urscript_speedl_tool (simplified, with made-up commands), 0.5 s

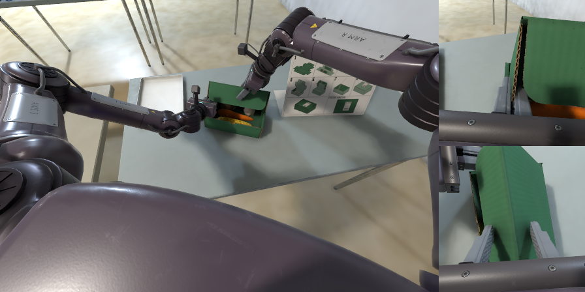R 89 442 499, -37 90 24, 33 -12 94, 50. L -43 512 533, 26 36 89, 96 0 -28, 3. Base. Camera 1440, 0 87 50, 100 0 0

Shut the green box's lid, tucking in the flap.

right: speedl(in_tool([0.001, 0.000, 0.000, 0.00, 0.00, 0.00]), a=5)
right: rq_move(141)
left: speedl(in_tool([0.000, 0.000, -0.001, 0.00, 0.00, 0.00]), a=5)
left: rq_move(195)
set_base([0.000, 0.000, 0.000])
